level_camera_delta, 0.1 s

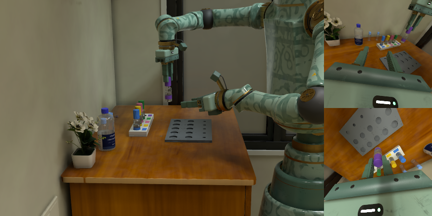R 18 301 1642, 2 100 1, -49 1 -87, 24. L 88 334 1357, -75 20 62, 64 0 77, 52. Base. Camera 520, -1 25 97, 100 2 0

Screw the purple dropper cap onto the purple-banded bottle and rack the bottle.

R488501468499444501490 L477505541500500500500 B500500500
